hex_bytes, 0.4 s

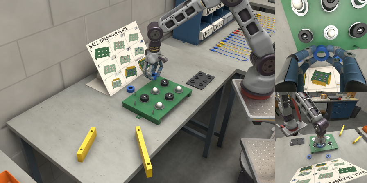R 88 789 1252, 0 100 1, -69 0 -72, 25, tips 19 -19 146, 18 21 146, -18 21 146, -18 -20 146. Base. Camera 892, 1 58 81, 100 -1 0

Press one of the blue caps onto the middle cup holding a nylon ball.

A0B97A8D3802803710EC0800800800800800800800800800800800800800800800
